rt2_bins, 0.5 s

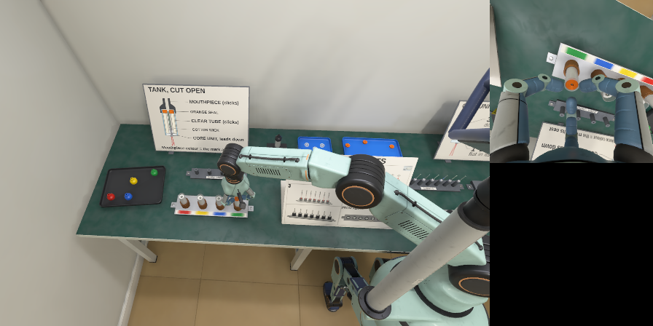R 221 629 95, 0 -1 -100, 19 98 -1, 27, tips 0 -21 133, 18 11 132, -18 11 133. Base. Camera -206 568 996, 54 3 -84, 4 -100 -2

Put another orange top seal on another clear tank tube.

0 165 112 185 128 126 134 206 128 128 128 128 128 128 128 128 128 128 128 128
